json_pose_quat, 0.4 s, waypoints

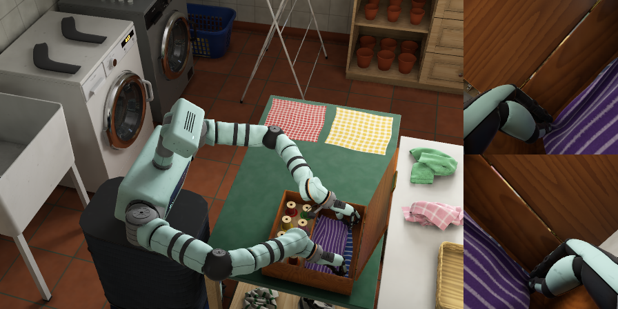R 759 -109 38, 35 1 -94, 94 -1 35, 0, tips 12 30 104, 17 37 104, 3 36 104. L 760 98 40, 35 0 -94, -94 0 -35, 0, tips 10 -32 103, 19 -40 105, 4 -47 104. Base. Camera 790 -1134 1550, -25 67 -69, 95 30 -5
{"right": {"position": [0.759, -0.109, 0.038], "rotation": [0.122, 0.698, 0.694, 0.128], "gripper": 0.000, "thumb": [0.012, 0.030, 0.104], "index": [0.017, 0.037, 0.104], "middle": [0.003, 0.036, 0.104]}, "left": {"position": [0.760, 0.098, 0.040], "rotation": [0.124, -0.697, 0.695, -0.124], "gripper": 0.000, "thumb": [0.010, -0.032, 0.103], "index": [0.019, -0.040, 0.105], "middle": [0.004, -0.047, 0.104]}, "base": [0.000, 0.000, 0.000]}

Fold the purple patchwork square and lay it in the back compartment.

{"right": {"position": [0.767, -0.109, 0.036], "rotation": [0.138, 0.694, 0.692, 0.143], "thumb": [0.015, 0.045, 0.099], "index": [0.016, 0.029, 0.099], "middle": [0.004, 0.033, 0.102]}, "left": {"position": [0.767, 0.098, 0.038], "rotation": [0.140, -0.694, 0.692, -0.140], "thumb": [0.014, -0.046, 0.098], "index": [0.016, -0.028, 0.099], "middle": [0.003, -0.046, 0.103]}, "base": [0.000, -0.001, 0.000]}
